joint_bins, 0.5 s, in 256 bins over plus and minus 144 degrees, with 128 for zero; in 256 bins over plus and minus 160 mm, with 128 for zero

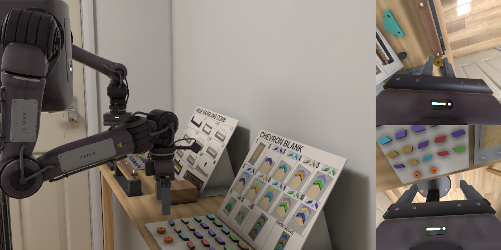R joints -12 1 -19 117 -9 -106 27, 360 -104 124, 0 0 -100, 0 -100 0, 110. L joints 84 103 -110 90 -64 2 154, 267 606 141, 0 -1 -100, -98 22 0, 24. Torso joints 850. Base. Camera 229 -1284 531, 16 97 -17, 99 -17 -1

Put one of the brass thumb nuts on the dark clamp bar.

128 128 128 128 128 128 128 255 127 126 125 127 132 129 129 0 128 128 128 128
